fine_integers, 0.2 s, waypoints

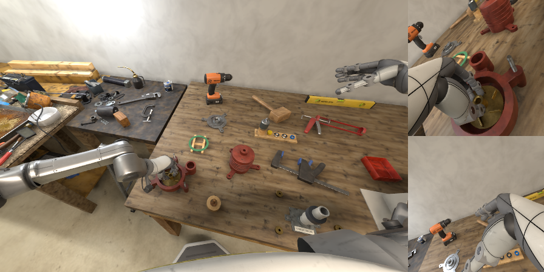R 495 -483 461, 53 66 -53, 77 -64 -3, 104, tips 9 -10 133, 25 112 135, 7 113 135, -11 113 131. L 466 101 48, 2 -5 -100, -64 76 -5, 14, tips 16 -35 133, 26 -65 135, 5 -65 134, -11 -47 60. Base. Camera 131 -12 690, 65 -9 -76, -14 -99 0
49512,-48309,46085,-22001,-10127,-12054,10370,876,-996,13308,2490,11223,13493,653,11267,13535,-1139,11306,13135,46600,10105,4846,10738,-29505,826,1412,1602,-3473,13337,2645,-6523,13528,550,-6487,13441,-1066,-4675,6041,0,0,0

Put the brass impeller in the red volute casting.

49516,-48283,46109,-22006,-10140,-12062,10370,876,-993,13308,2491,11221,13493,655,11266,13535,-1140,11305,13136,46602,10151,4777,10746,-29492,801,1491,1615,-3455,13336,2612,-6599,13521,558,-6555,13425,-1064,-4608,6075,2,5,1
